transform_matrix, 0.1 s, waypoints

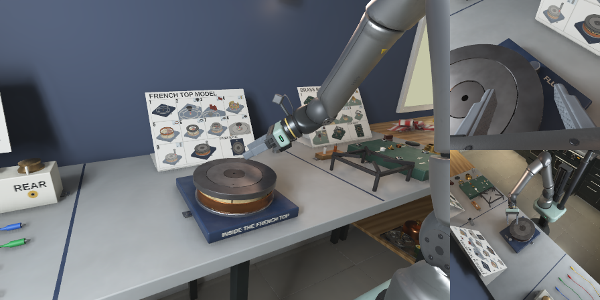R 533 33 992, 52 63 -57, 77 -64 0, 66. Base. Camera -40 387 1236, 85 -40 -34, -43 -90 1
matrix: 0.366 0.770 0.522 0.533 0.441 -0.638 0.631 0.033 0.819 0.000 -0.573 0.992; gripper: 0.066
base: 0.000 0.000 0.000

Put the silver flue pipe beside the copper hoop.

matrix: 0.420 0.676 0.605 0.575 0.386 -0.736 0.555 -0.030 0.821 0.001 -0.570 0.994; gripper: 0.063
base: 0.000 -0.001 0.000
